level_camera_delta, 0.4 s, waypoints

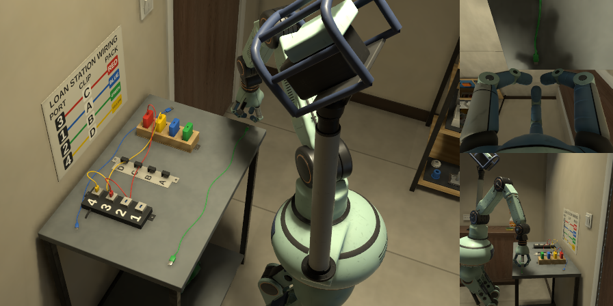R 143 1385 1580, 6 99 12, -62 -6 78, 15, tips 0 -16 132, 14 8 132, -13 8 132. Base. Camera 1435, 4 70 71, 100 -5 0

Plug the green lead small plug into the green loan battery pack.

R499526498500500500501t500500500i500500500m500500500
